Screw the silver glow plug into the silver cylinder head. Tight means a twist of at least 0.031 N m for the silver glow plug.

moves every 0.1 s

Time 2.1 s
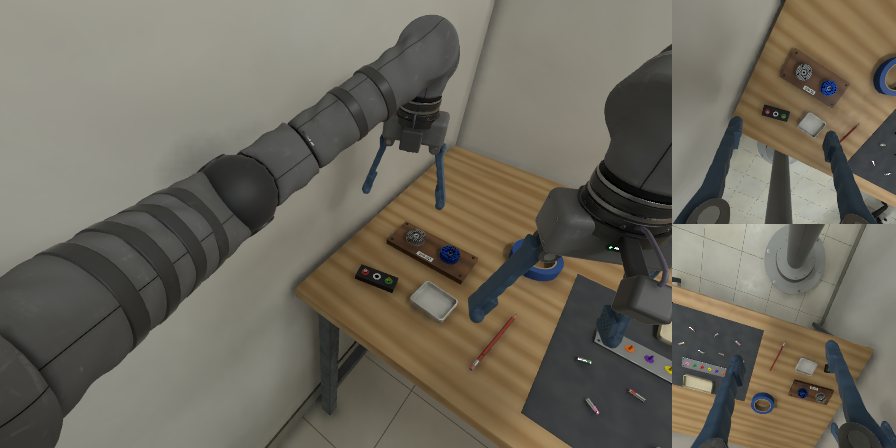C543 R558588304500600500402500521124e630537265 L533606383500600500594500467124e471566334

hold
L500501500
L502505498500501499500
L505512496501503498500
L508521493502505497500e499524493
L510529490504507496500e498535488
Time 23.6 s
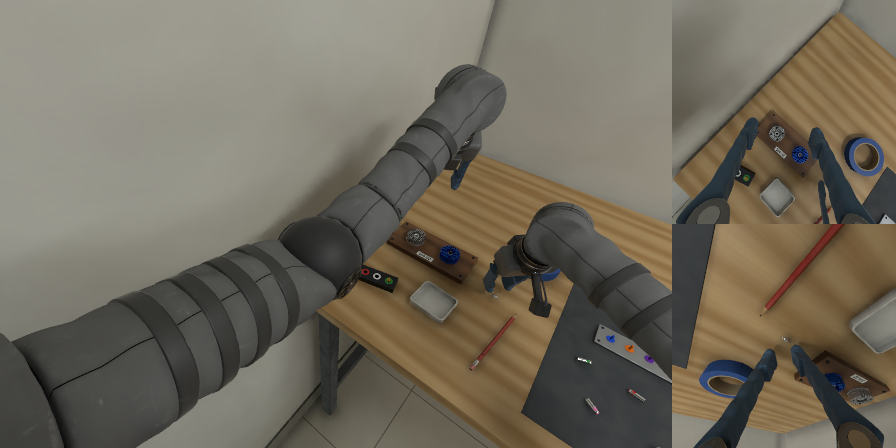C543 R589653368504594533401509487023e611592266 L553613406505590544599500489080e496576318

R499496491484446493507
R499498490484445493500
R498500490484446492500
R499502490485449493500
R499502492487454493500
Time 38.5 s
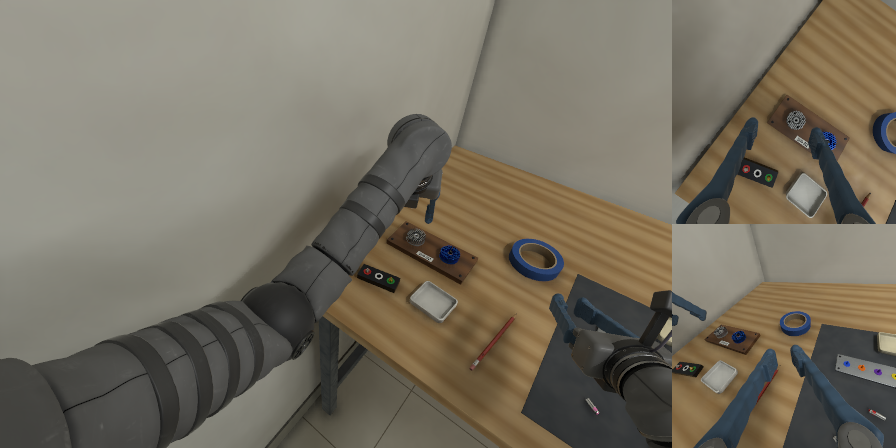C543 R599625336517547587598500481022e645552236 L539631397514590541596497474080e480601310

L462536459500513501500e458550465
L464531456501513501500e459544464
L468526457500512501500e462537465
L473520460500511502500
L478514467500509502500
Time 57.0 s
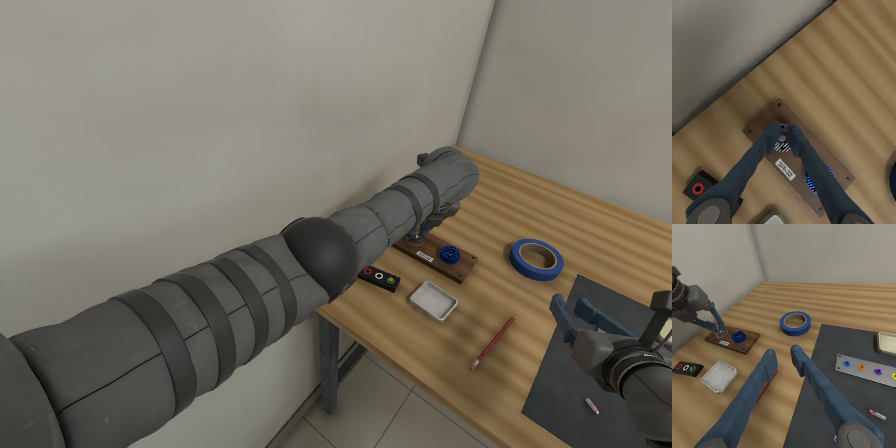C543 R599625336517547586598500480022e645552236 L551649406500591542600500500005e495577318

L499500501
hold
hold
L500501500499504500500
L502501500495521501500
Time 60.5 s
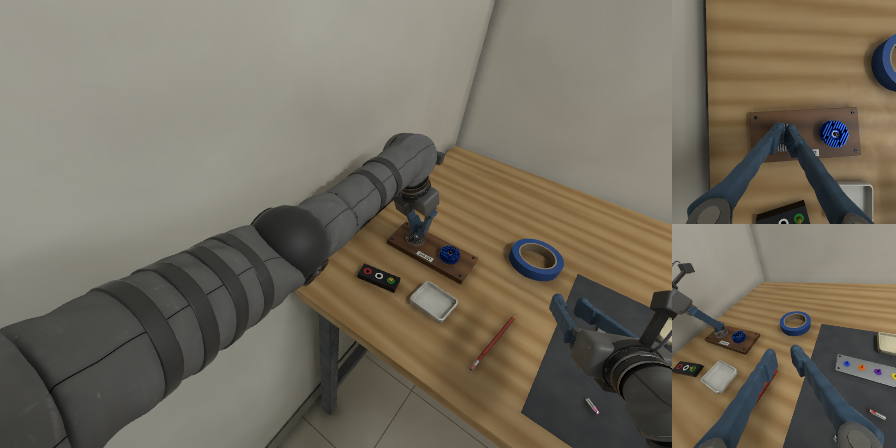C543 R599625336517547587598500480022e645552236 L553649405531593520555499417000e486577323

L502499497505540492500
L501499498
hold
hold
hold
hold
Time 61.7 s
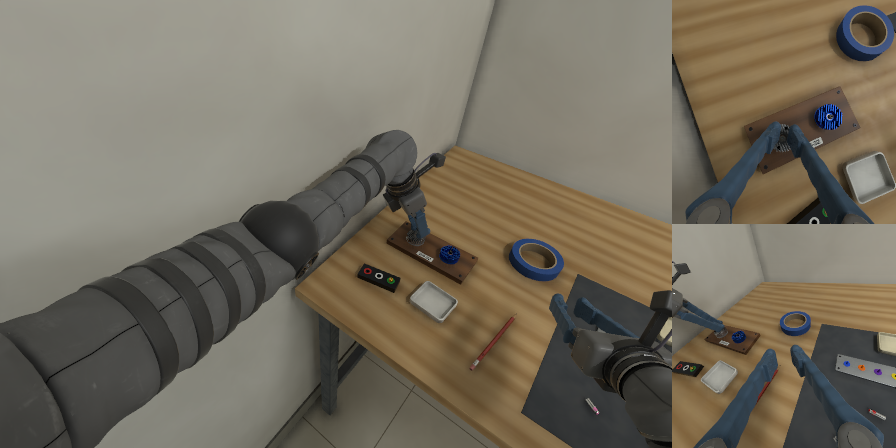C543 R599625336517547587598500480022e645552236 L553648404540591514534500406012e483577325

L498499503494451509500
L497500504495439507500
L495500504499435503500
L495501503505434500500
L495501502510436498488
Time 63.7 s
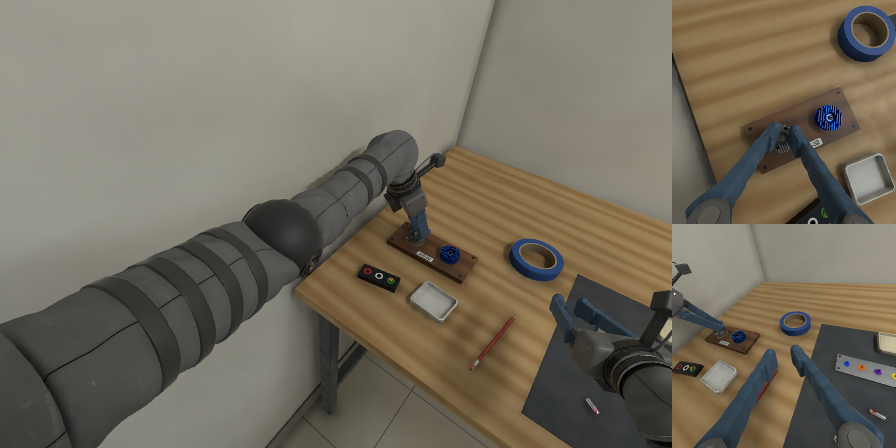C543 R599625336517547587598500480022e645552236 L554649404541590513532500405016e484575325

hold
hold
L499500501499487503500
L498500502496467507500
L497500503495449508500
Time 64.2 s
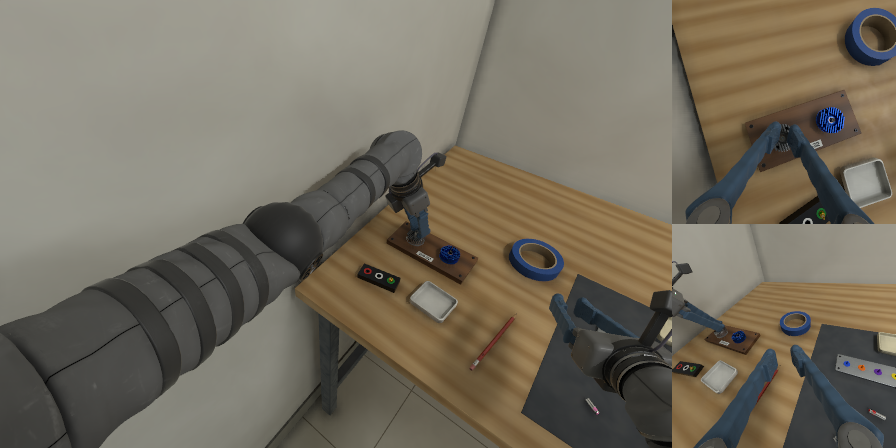C543 R599625336517547587598500480022e645552236 L553649404536592517544499410012e485577324

L497499504496439506500
L496500504499435503500
L495500503505434499500
L495501502510436498488
L496501501510453498500
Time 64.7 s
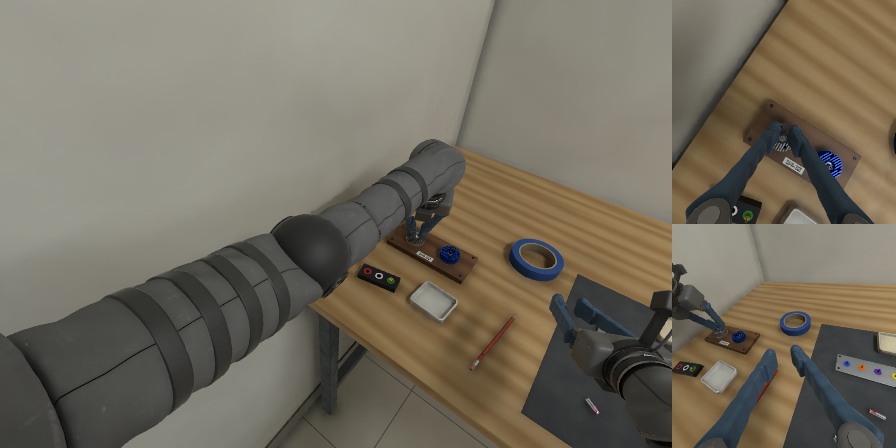C543 R599625336517547587598500480022e645552236 L551649405506593537598501481012e493577319

L498499501507474499500
hold
L500501500501498499500
L502501500496515500500
L503502499491535501500
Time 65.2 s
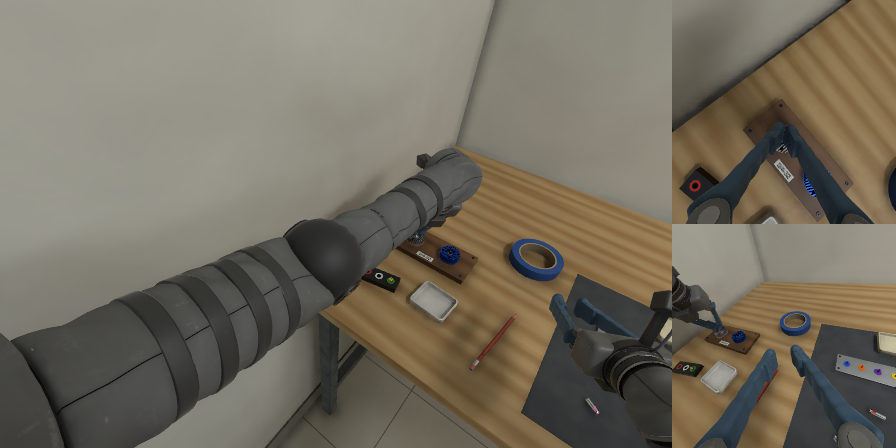C543 R599625336517547587598500480022e645552236 L551649406500591542600500499000e496577317

L504502499490551502500
L505502498493559502500
L505501497498562500500
L504500496503562496500e475506512
L504499496506560492510
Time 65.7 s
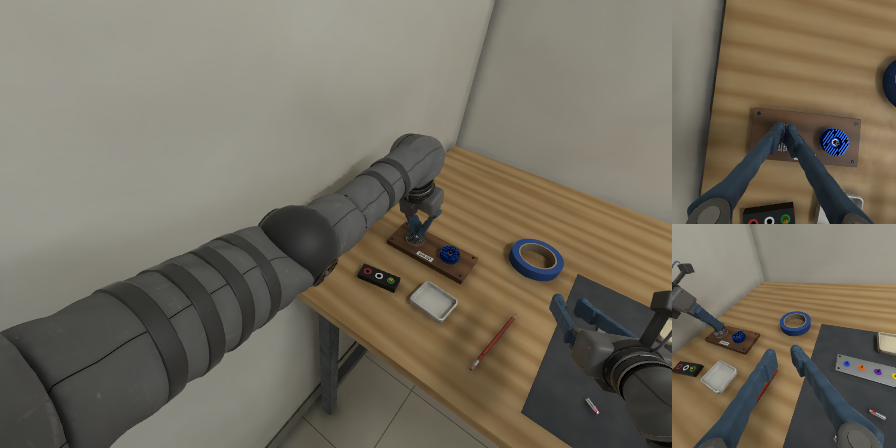C543 R599625336517547587598500480022e645552236 L553649405526594523567499426000e488576323

L503499496506547492506
L502499498504528495500
hold
L500499500
L499499501499488502500
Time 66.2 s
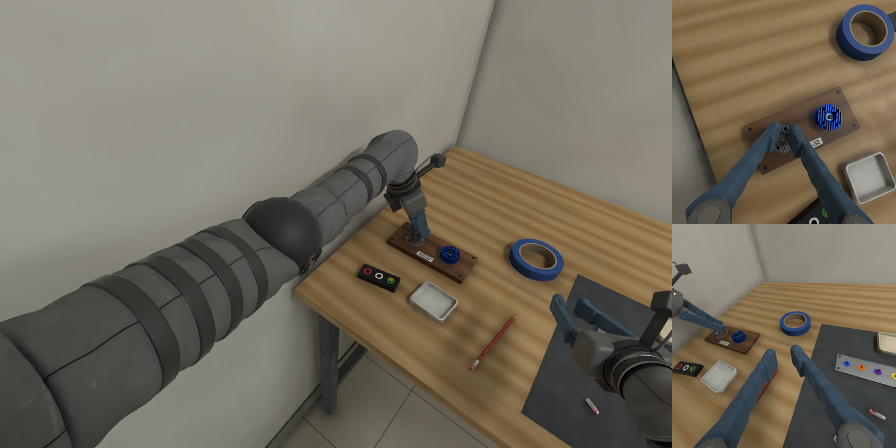C543 R599625336517547587598500480022e645552236 L554648404541590513531500405012e484575325

L498500503496467507500
L497500503494449509500
L497499504496439506500
L495500504499435503500
L494501503505434499500
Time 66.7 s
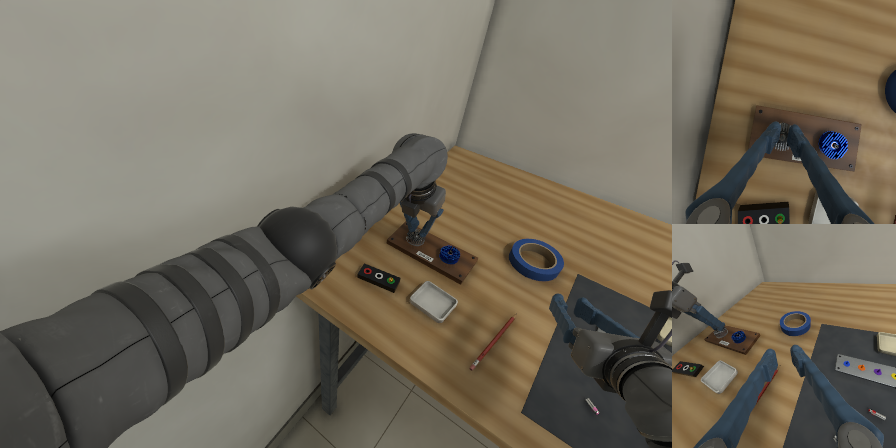C543 R599625336517547587598500480022e645552236 L552649405518594528584500445012e489576322

L496501502510436498488
L497501501510453498500
L498499501507473499500
hold
hold
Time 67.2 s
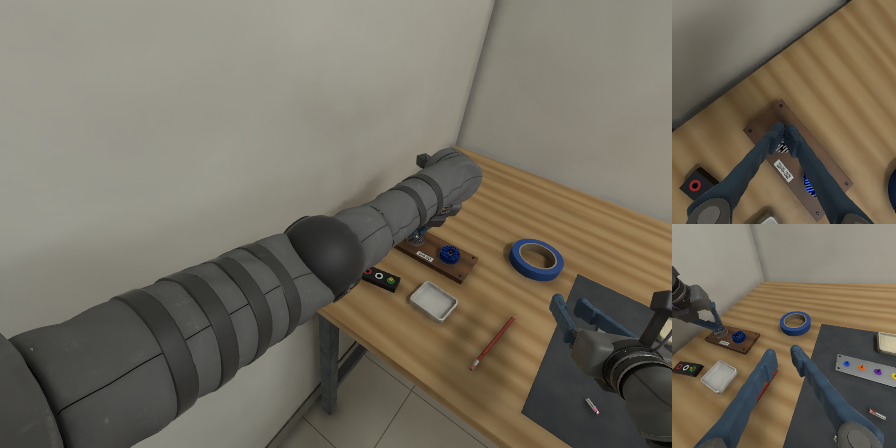C543 R599625336517547587598500480022e645552236 L551649406499590543600500504001e496575317

hold
L500501500500502500500
L502502499496516501500
L503502499491535501500
L504502498490551502500
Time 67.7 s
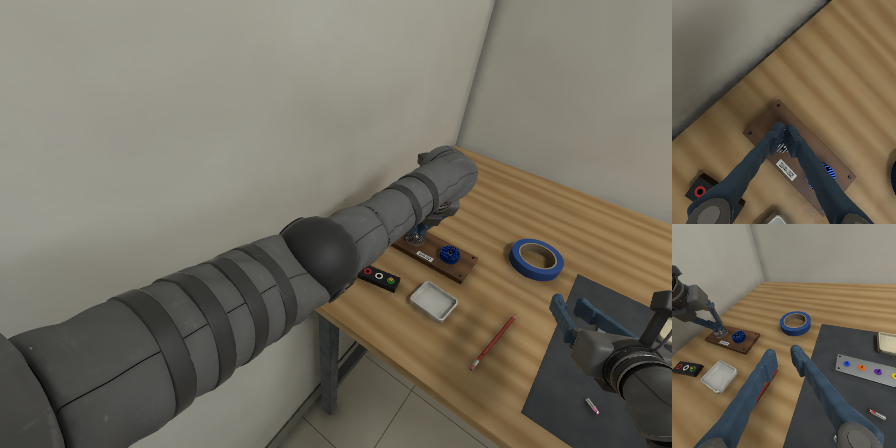C543 R599625336517547587598500480022e645552236 L551649406504592539599501488000e494576318

L505502497493560502500
L505501497498563500500
L504500496502563496500
L504499495505561492500
L503499496506547492500
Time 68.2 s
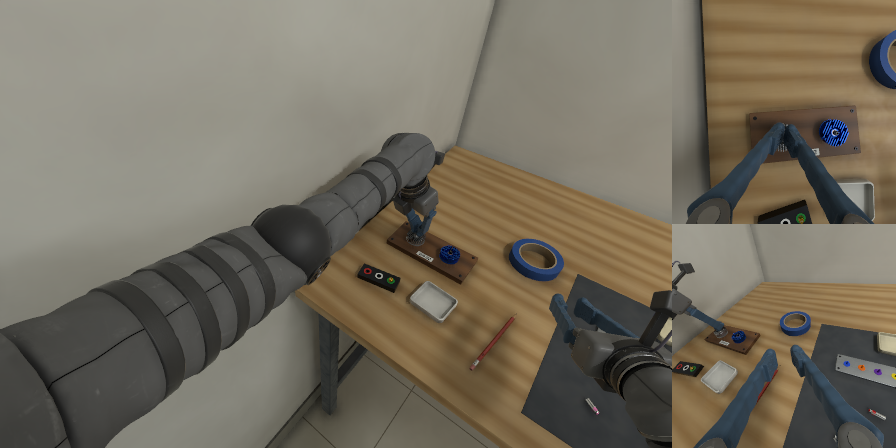C543 R599625336517547587598500481022e645552236 L553649405532593519553499415000e486577324

L502499498504527495500
L501499499502511498500
hold
hold
hold
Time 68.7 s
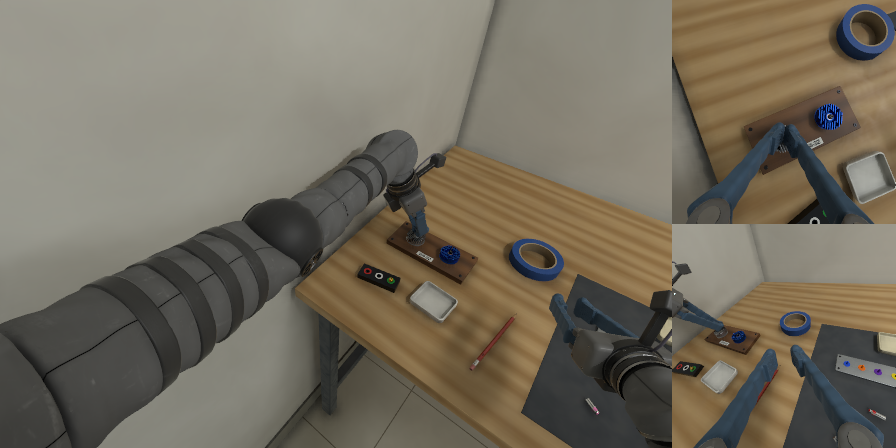C543 R599625336517547587598500480022e645552236 L554649404541590513531500405000e484575325

L500500500500500500510
L500500500500500500506
hold
hold
hold
L500499500
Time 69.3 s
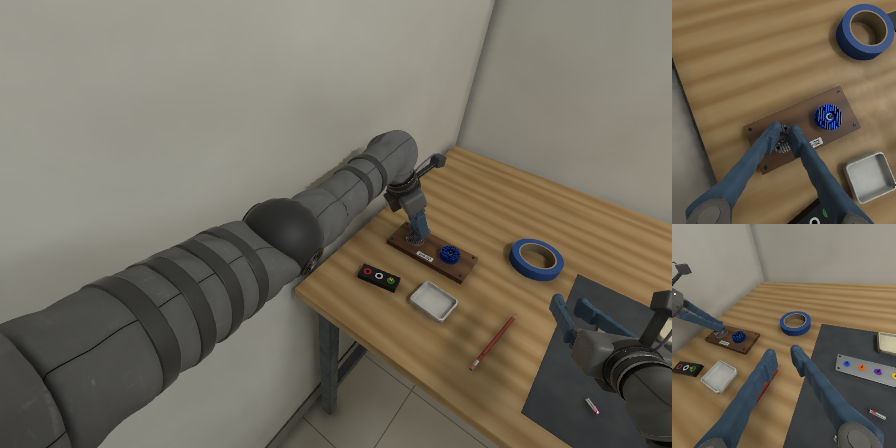C543 R599625336517547587598500480022e645552236 L554649404541590513531500405012e484575325

L500499500499494501500
L499500502497475505500
L498500503495456508500
L497500504495442507500
L496499504497436504500
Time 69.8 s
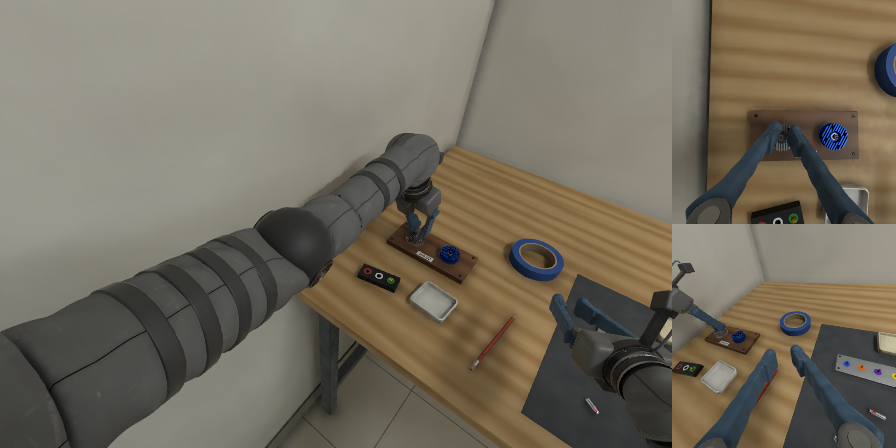C543 R599625336517547587598500480022e645552236 L553649405524594525573499432012e488577322

L495500504502434501500
L495501502508435498500
L496502501511445498488
L497501500509465499500
hold
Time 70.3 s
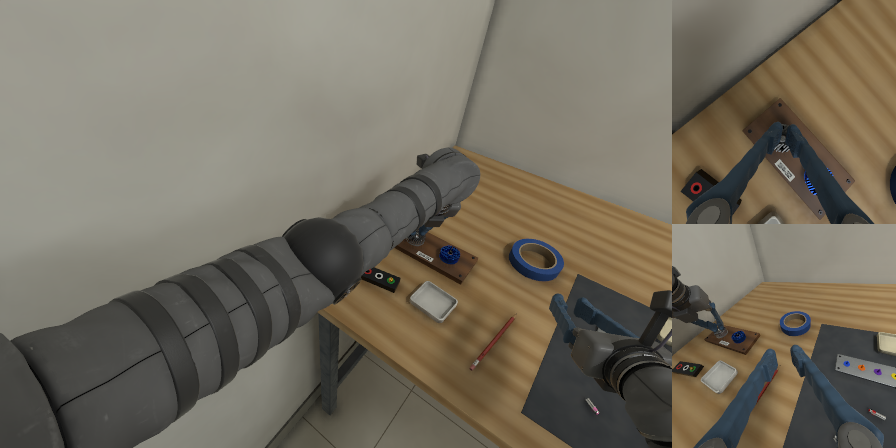C543 R599625336517547587598500480022e645552236 L551649406499591543600500502002e496576317

hold
hold
L500501500
L501501500497510500500
L503502500492530501500
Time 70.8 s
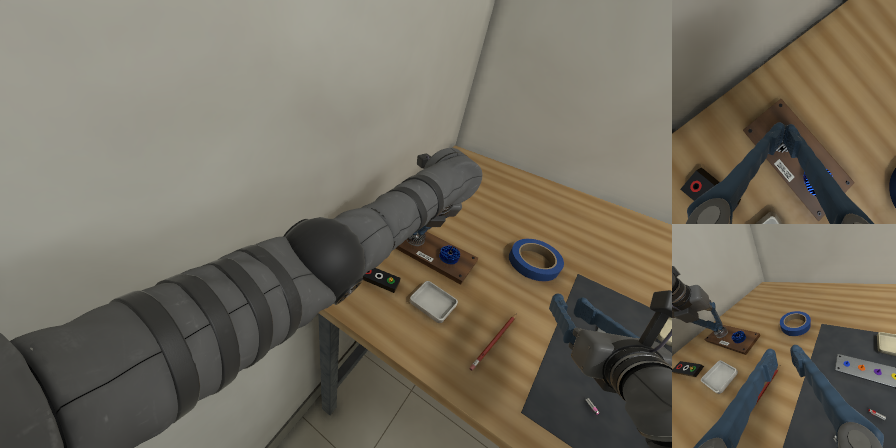C543 R599625336517547587598500480022e645552236 L551649406500591542600501498000e496576317

L504502499489549501500e478497517
L505502498492560502500e475497518
L505501497497563501500
L505500496502563497500
L504499496505561493500
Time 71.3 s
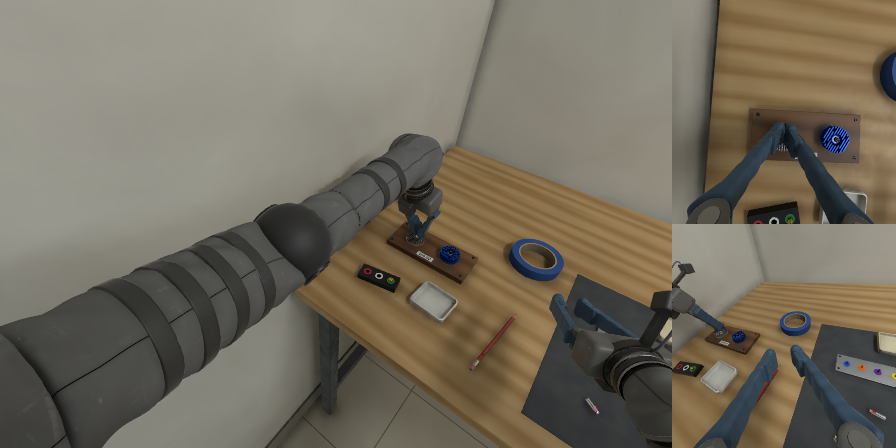C543 R599625336517547587598500480022e645552236 L553649405528594522564500423000e487576323

L503499496506551491510
L502499497504532493506
hold
hold
hold
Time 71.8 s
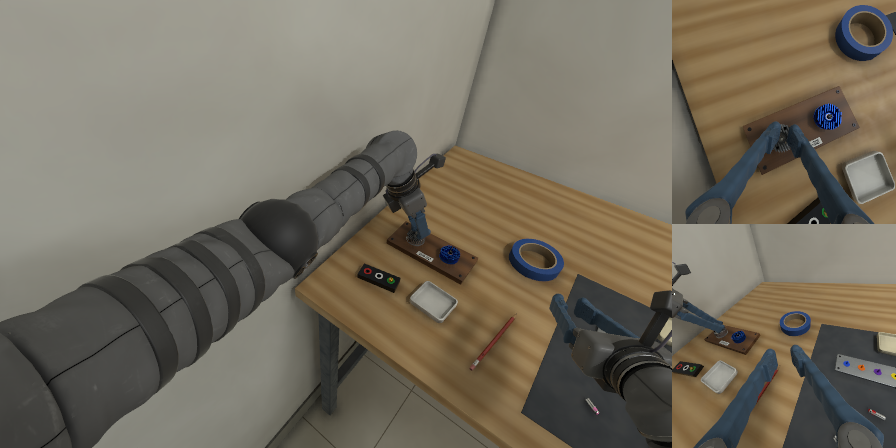C543 R599625336517547587598500480022e645552236 L554649404541590513531500405012e483576325

L500499501
L500500501499492502500
L499500503497474506500
L498500503495457509500
L497499504495444507500
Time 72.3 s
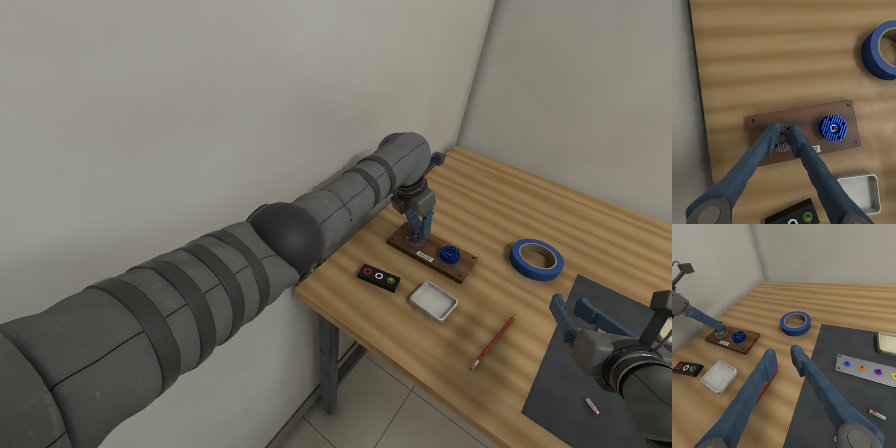C543 R599625336517547587598500480022e645552236 L553649404529593521560499420012e485576324

L496499504497437504500
L495500504503434501500
L495501502508435499500
L496501501511445498488
L497500501509465498500
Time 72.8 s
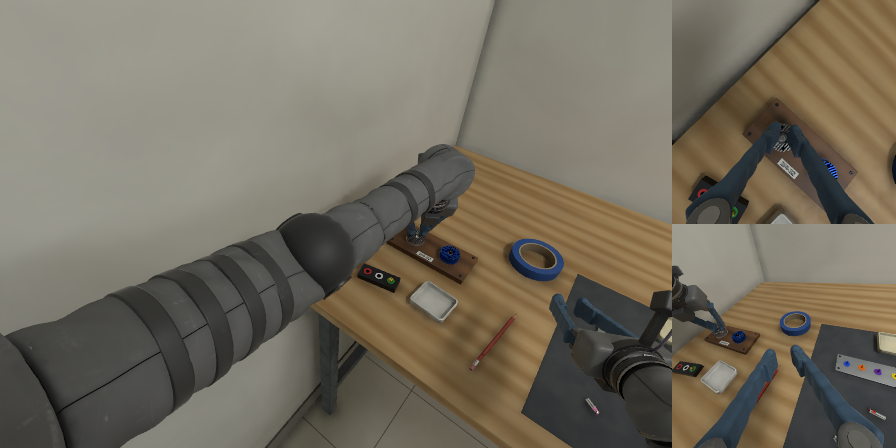C543 R599625336517547586598500480022e645552236 L551649406501591541600501495012e494576319

hold
L499500500
L500501500500499500500
hold
L501501500497509500500
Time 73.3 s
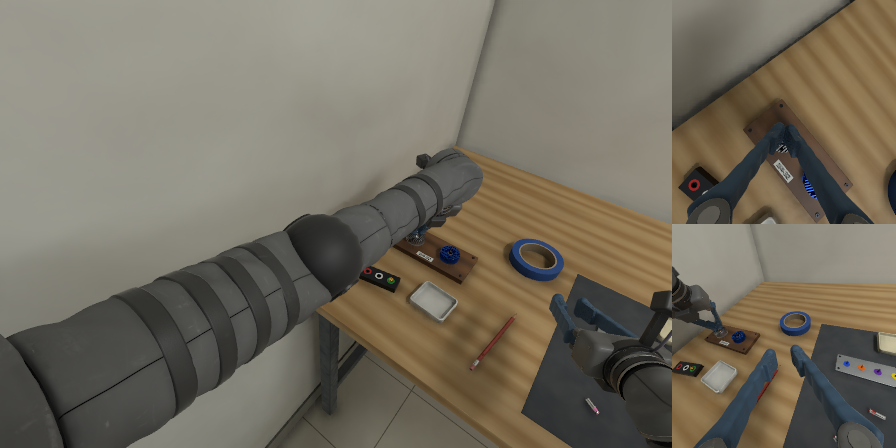C543 R599625336517547587598500480022e645552236 L551649406498590543600500503000e496575318

L503502499493527501500
L504502498490545502500
L505502498492557502500
L505502497495562501500
L504501496501563498500
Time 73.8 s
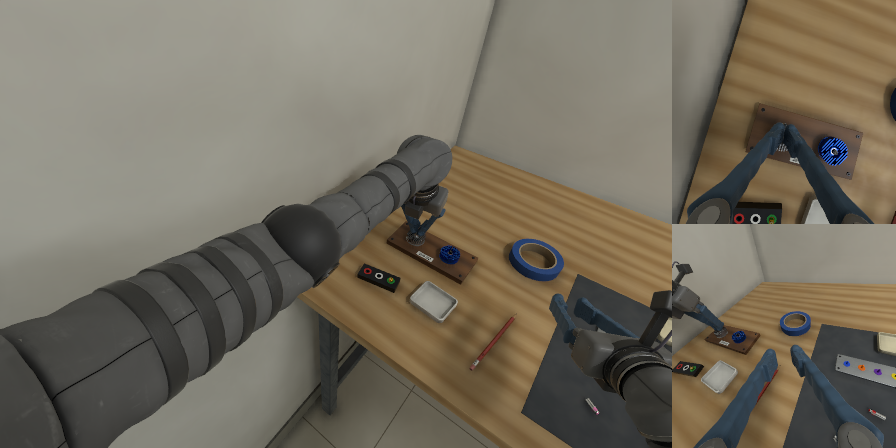C543 R599625336517547587598500480022e645552236 L553649405521594526579500438000e490575322

L504500496505561494500
L503499496506553491510
L502499497505535493506
hold
L501499499501506499500
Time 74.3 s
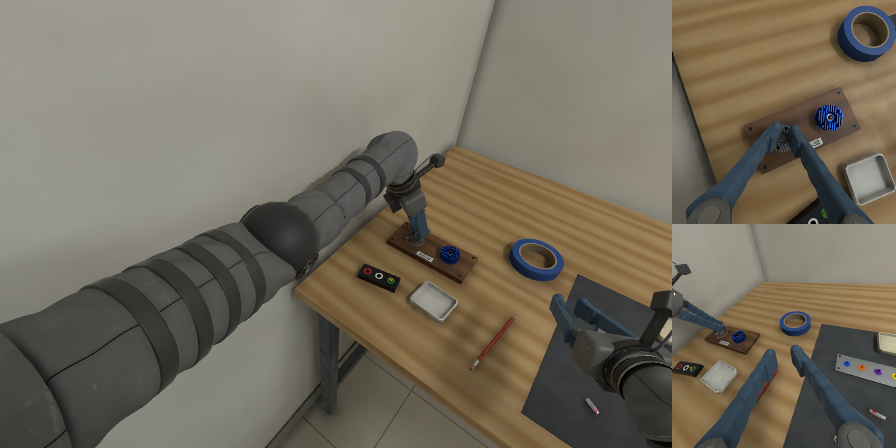C543 R599625336517547587598500480022e645552236 L554649404541590514532500405012e483577325

hold
hold
L499500501499495501500
L499500502497478505500
L498500503495460509500
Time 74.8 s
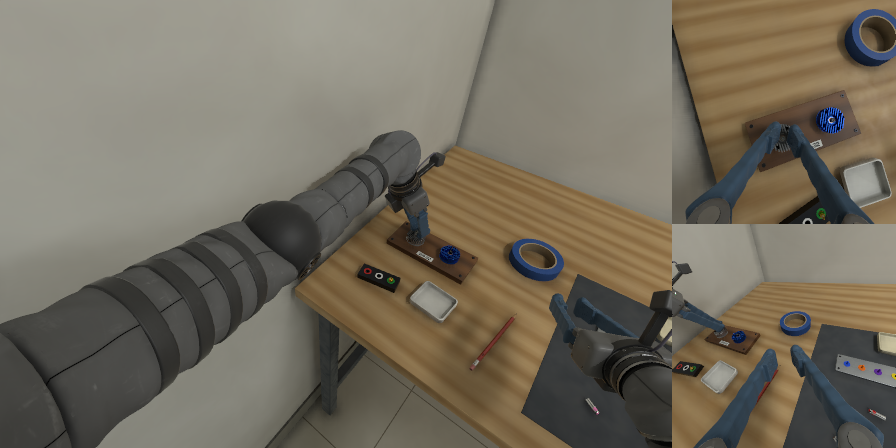C543 R599625336517547587598500480022e645552236 L553649404536592516544499410012e484576325

L498500503495446508500
L496499504497438505500
L495500504502435501500
L494501503507434499500
L495501501511441498488
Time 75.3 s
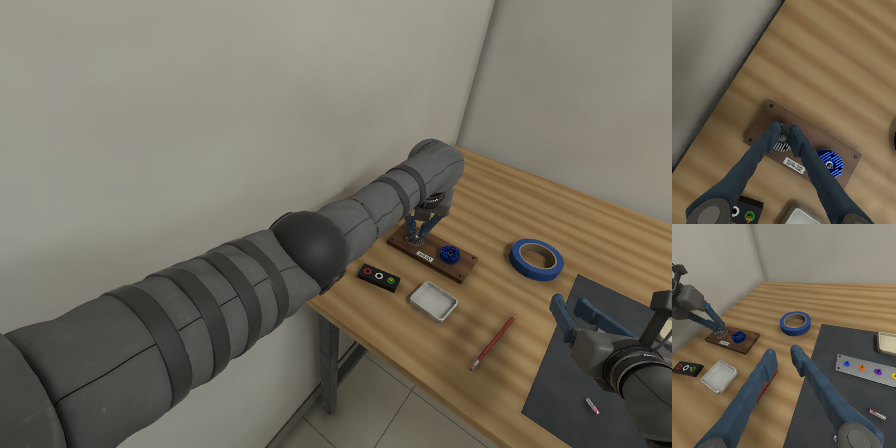C543 R599625336517547586598500480022e645552236 L552649406507593536598501479012e492576320

L497501501509461498500
hold
L499500501
hold
hold
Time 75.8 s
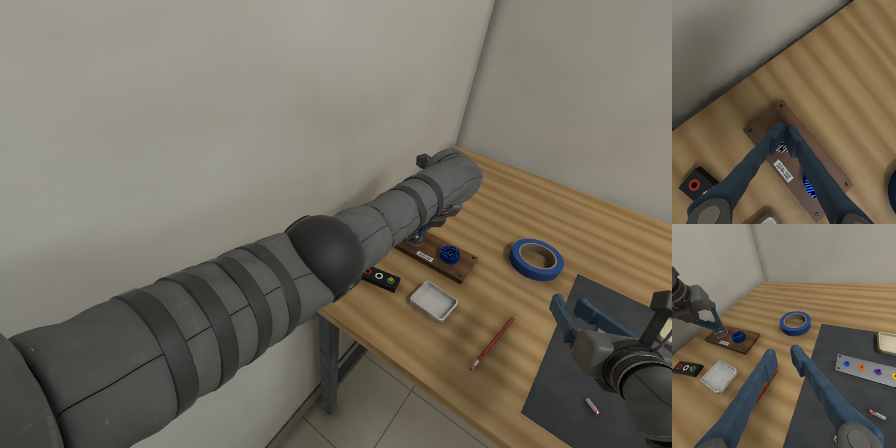C543 R599625336517547587598500480022e645552236 L551649406498590543600500504000e496575317

L501501500499506500500
L502502499494523501500
L504502499490541502500
L505502498491555502500e480496515
L505502497495561501500
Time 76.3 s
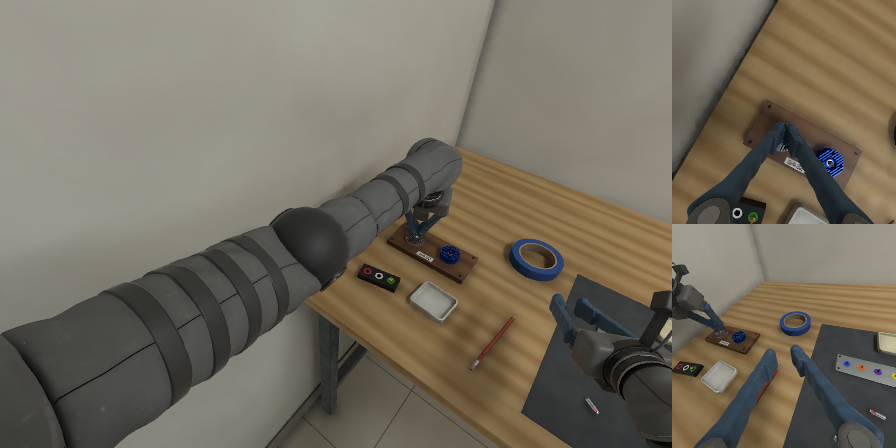C543 R599625336517547587598500480022e645552236 L552649406514594531590500457000e492575320

L504501496500563499500
L504500496504561495500
L503499496506557492500
L502499497505540492500
L501499498
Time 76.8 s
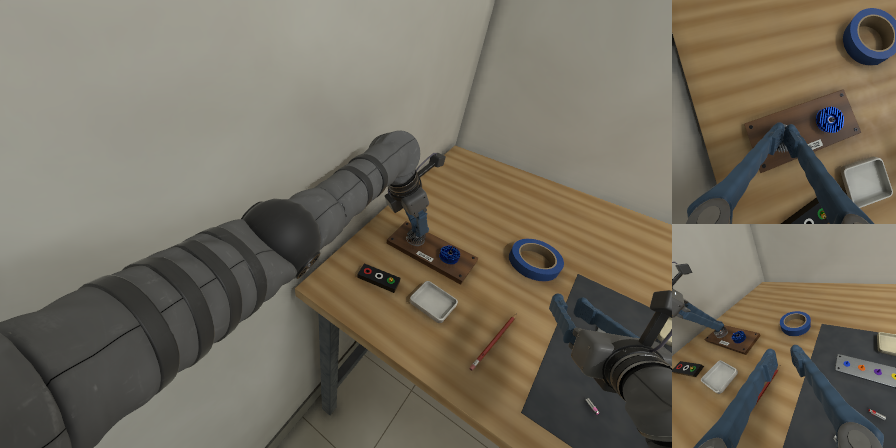C543 R599625336517547587598500480022e645552236 L554649404540591514534499406000e484576325

hold
hold
hold
hold
L500500500500500500510
L500500500500500500506
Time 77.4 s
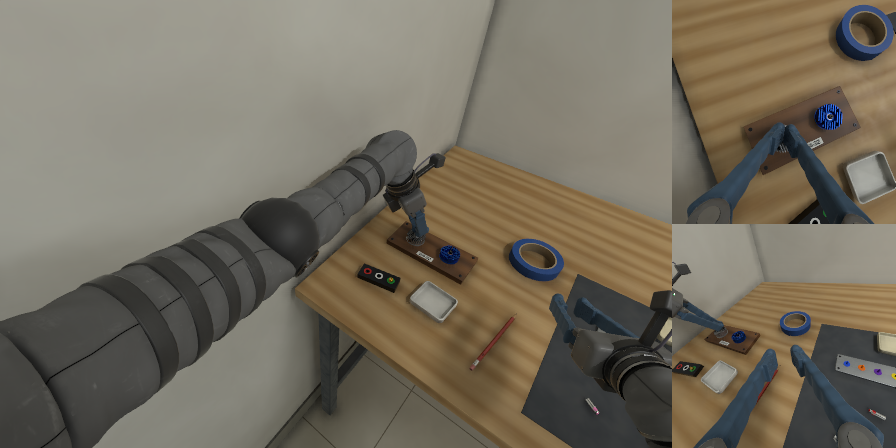C543 R599625336517547587598500480022e645552236 L554649404541590513531500405000e483576325

hold
hold
hold
hold
L500499501499490503500
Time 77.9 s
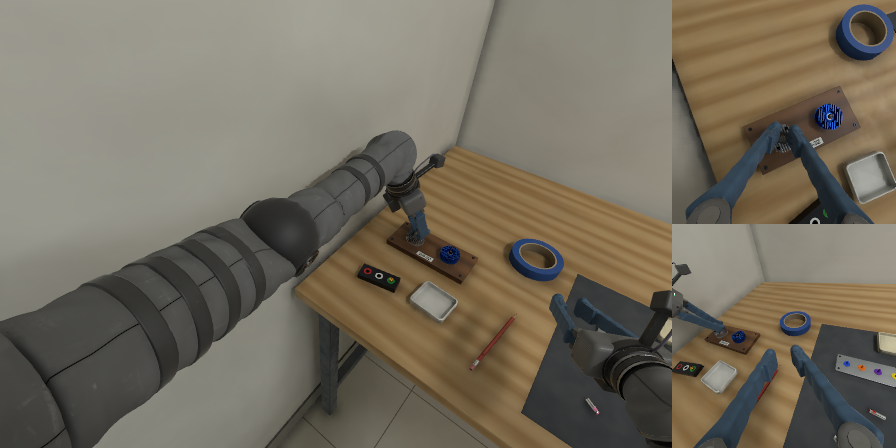C543 R599625336517547587598500480022e645552236 L553649404541590513532500405012e483576325

L499499502496472506500
L498500503495455509500
L497500503495443507500
L496499504498436504500
L495500503503434500500
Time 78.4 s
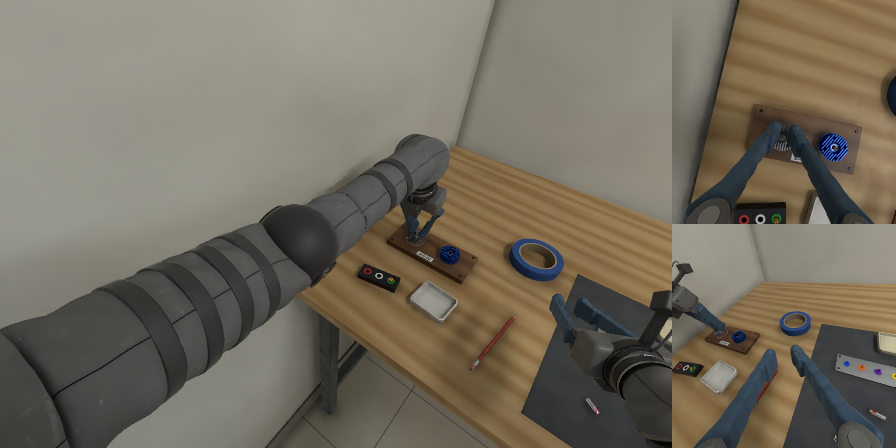C543 R599625336517547587598500480022e645552236 L552649405517594529586500449012e489576322

L495501502509435498500
L495502501511447498488
L498500501508467498500
hold
hold
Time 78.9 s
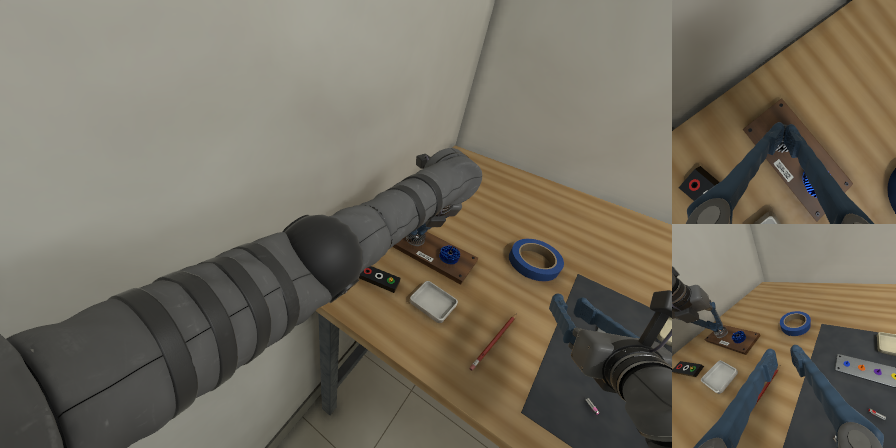C543 R599625336517547587598500480022e645552236 L551649406499590543600500504001e496576318

hold
L500501500
L501501500498511501500
L503502500493530501500
L504502499490547502500
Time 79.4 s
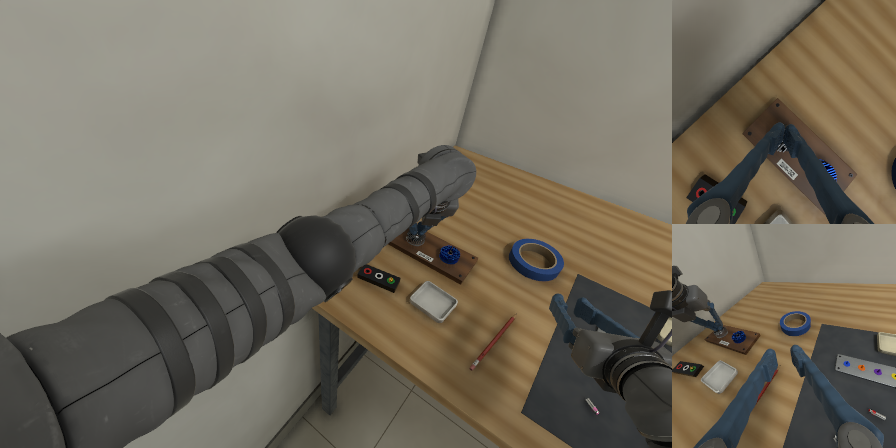C543 R599625336517547587598500480022e645552236 L551649406505592538599501485000e494577318

L505502498492558502500
L505502497496562501500
L505501497501562498500
L504500496505561493500
L503499496506552491510
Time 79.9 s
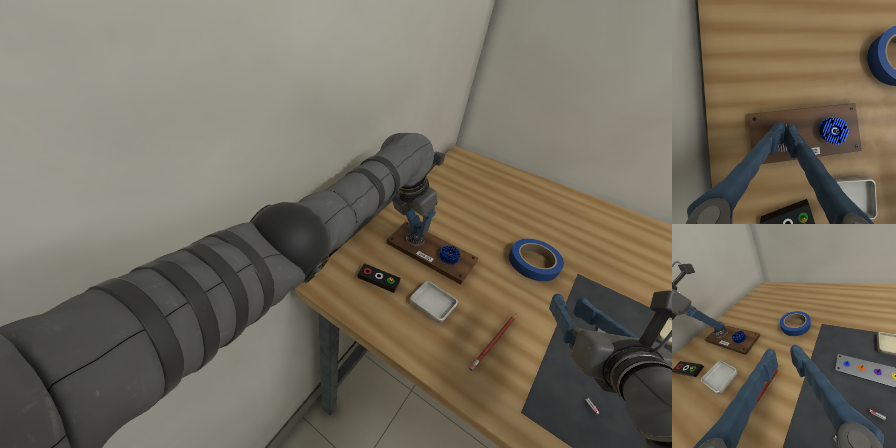C543 R599625336517547587598500481022e645552236 L553649404533593518551499414000e486576324

L502499497505534493506
hold
hold
hold
hold
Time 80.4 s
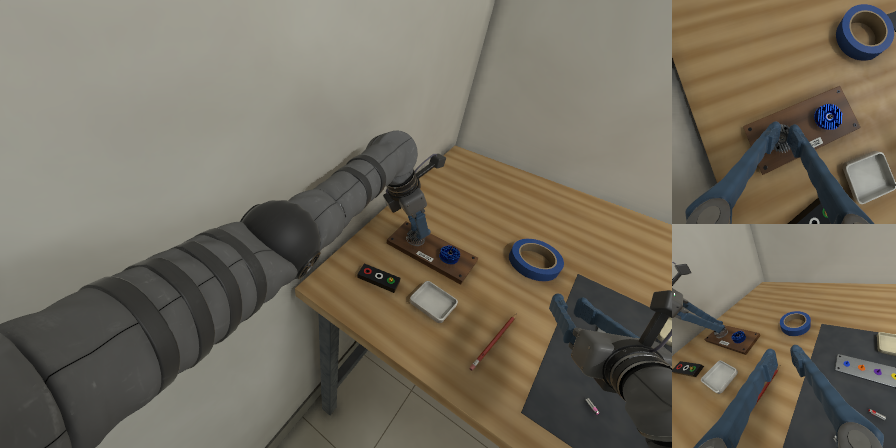C543 R599625336517547587598500480022e645552236 L554649404541590513531500405012e484576325

L500500501499493502500
L499500502497475505500
L498499503495457508500
L497499504495443507500
L496499504497436504500
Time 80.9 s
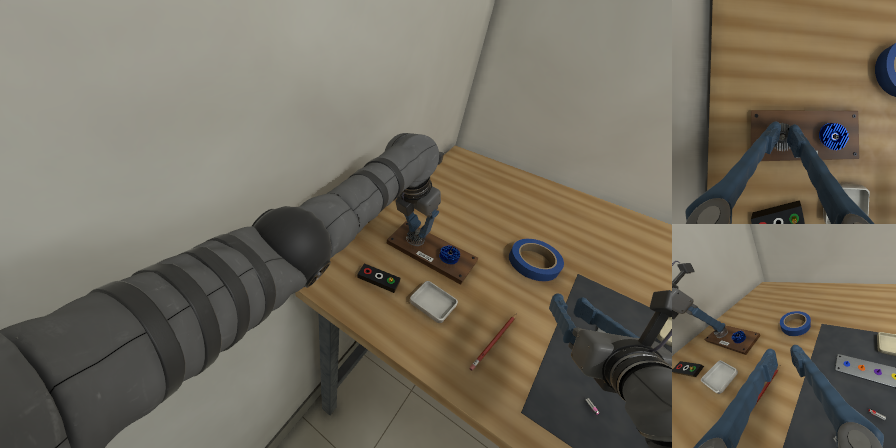C543 R599625336517547587598500480022e645552236 L553649405524594524573499432012e487577323

L495500503502434501500
L495501502508435499500
L496501502511445498488
L498501501509465498500
hold
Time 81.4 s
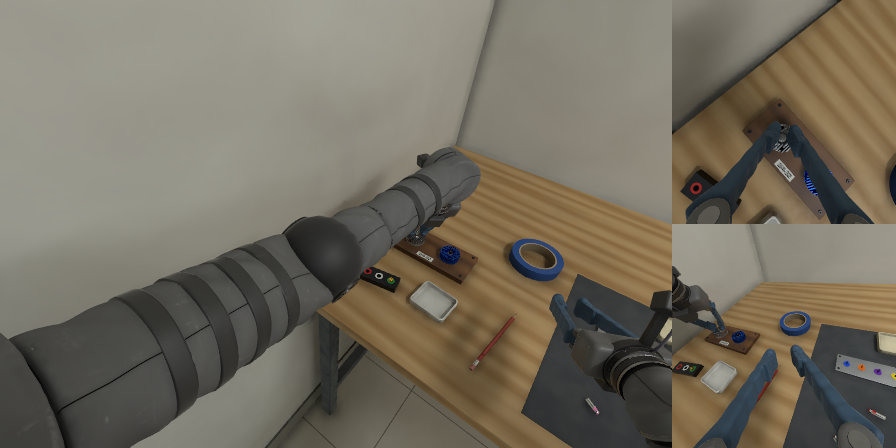C543 R599625336517547586598500480022e645552236 L551649406499590543600500502010e496576317

hold
hold
hold
L501502499497509501500
L503502499493527501500
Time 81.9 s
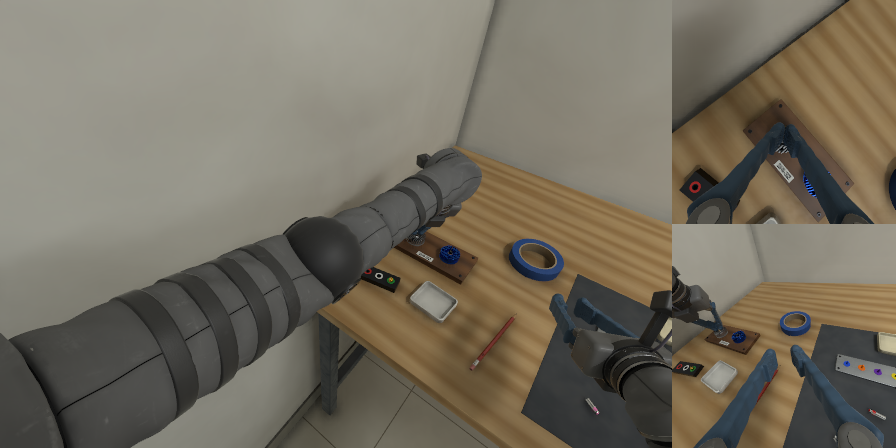C543 R599625336517547587598500480022e645552236 L551649406500591542600501498000e496576317

L504503498489545502500e481497514
L505502497491557502500
L505502496495563501500
L504501496501563498500
L504500495504561494500
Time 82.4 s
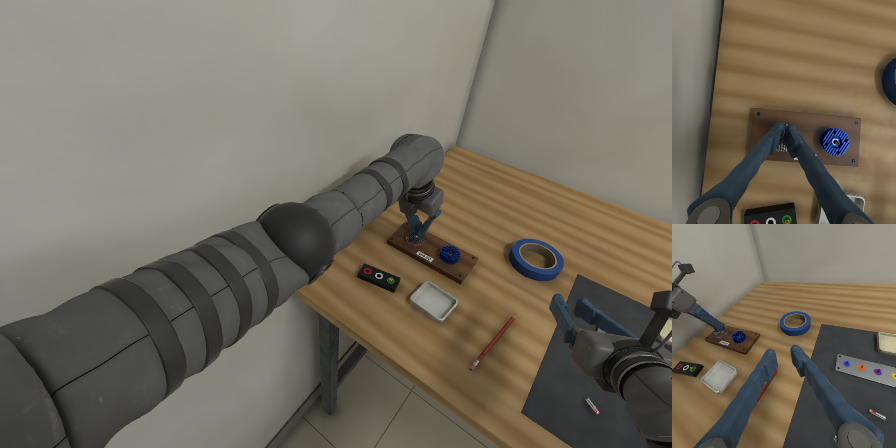C543 R599625336517547587598500480022e645552236 L553649405527594523566500425000e488575323

L503499495506554491510
L502499497505536493506
hold
L500500499501507499500
hold
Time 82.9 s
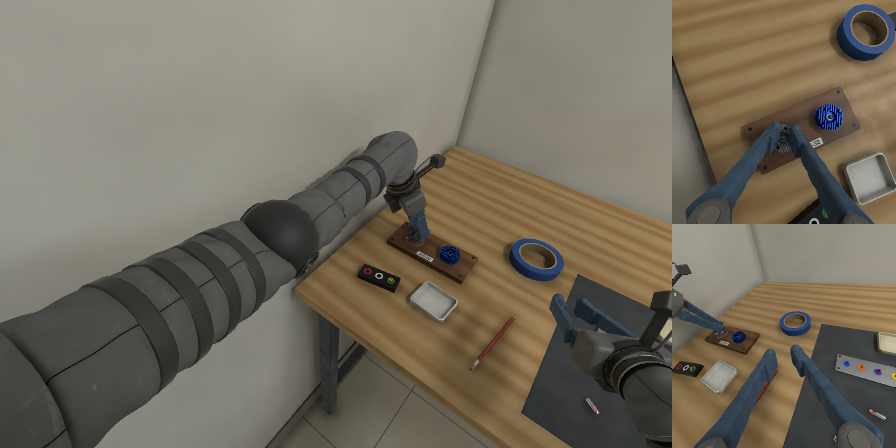C543 R599625336517547587598500480022e645552236 L554649404541590514531500405012e483576325

L500499500
L501499500499494501500
L500499502497476505500
L498500503495458508500
L497499504495444508500
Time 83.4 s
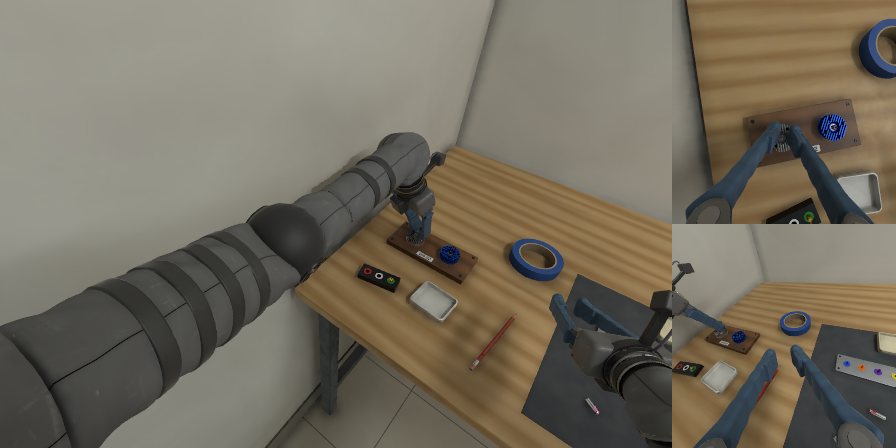C543 R599625336517547587598500480022e645552236 L553649404530593520558499419012e485577324

L495500504497437505500
L495500504502434501500
L495501503508435498500
L496501502511444498488
L497500500509463498500
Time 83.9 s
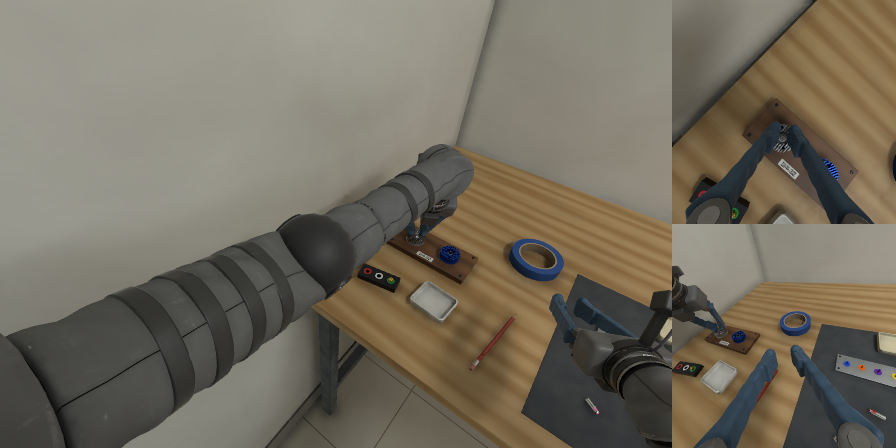C543 R599625336517547586598500480022e645552236 L551649406502591540600501494012e494576319

L498500500
hold
hold
L500501500
L501501500498507500500
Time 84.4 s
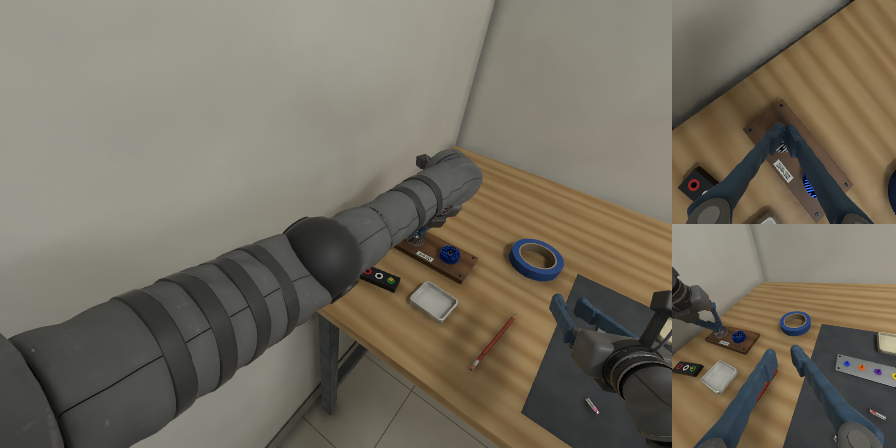C543 R599625336517547587598500480022e645552236 L551649406499590543600500503000e496576317

L503502500494525501500
L504502499490544502500
L505502498491556502500
L505502497495562501500
L505501496500563498500
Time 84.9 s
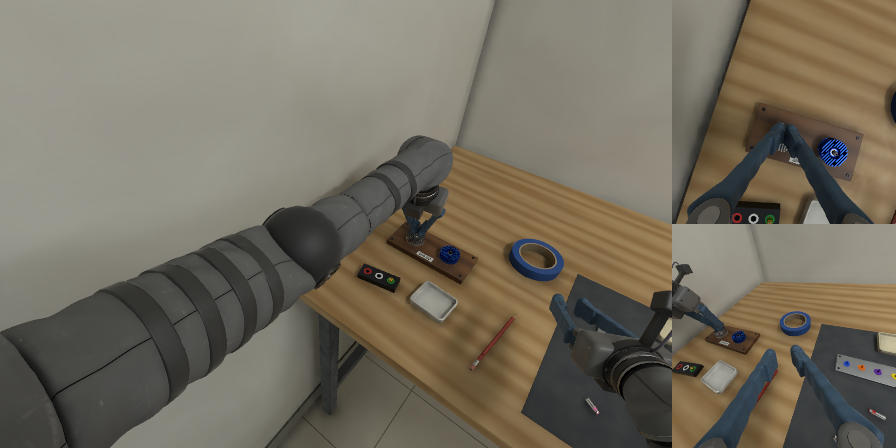C543 R599625336517547587598500480022e645552236 L553649405520594527580500440000e490576321

L504500496504561494500
L503499496506555492500
L502499497506538493500
hold
hold
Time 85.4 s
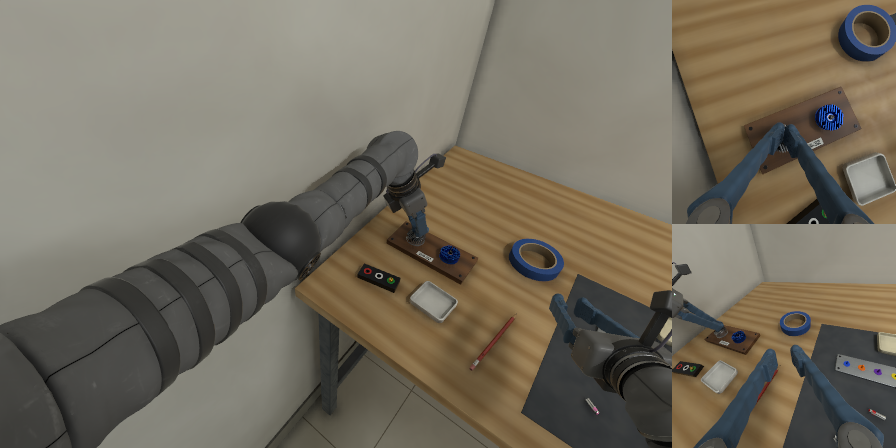C543 R599625336517547587598500480022e645552236 L553649404540590514532500405000e484577325

hold
hold
L501500500500500500510
L501500500500500500506
hold
hold
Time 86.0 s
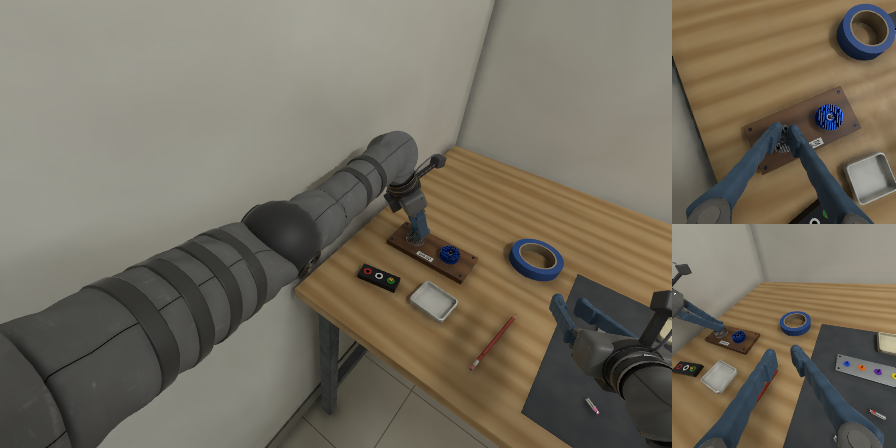C543 R599625336517547587598500480022e645552236 L554649404540590514531501405014e484576325

hold
L499500501498488502500
L498499502495469506500
L497499503494452508500
L497499504496441507500
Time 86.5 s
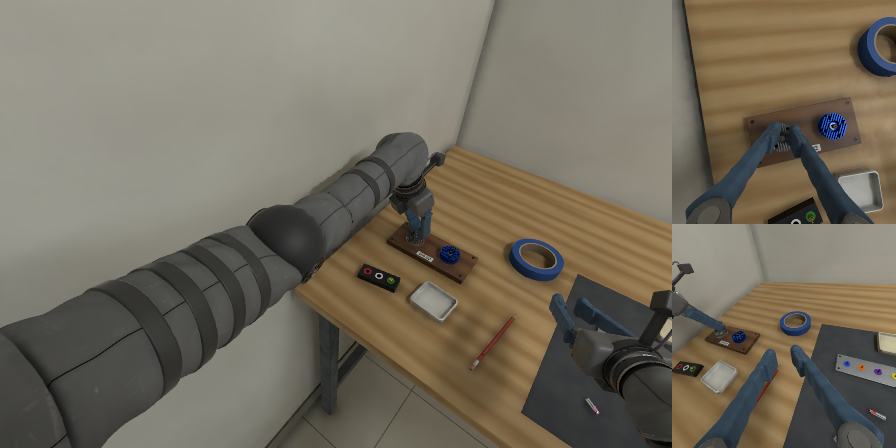C543 R599625336517547587598500480022e645552236 L553649404531593520557499418012e486577323

L496500504499435503500
L495501503504434500500
L495501502509436498488
L496501501510451498500
L498500501508471499500
